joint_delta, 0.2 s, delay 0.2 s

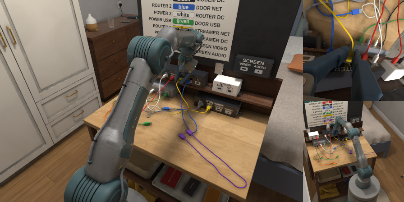R joints 5 43 62 19 69 -2, 744 12 135, 15 29 -94, 13 94 31, 14. Torso joints 22. Base. Camera -169 -275 645, 74 37 -56, 41 -91 -5

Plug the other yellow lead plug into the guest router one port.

R500501499500501500515 B500500500
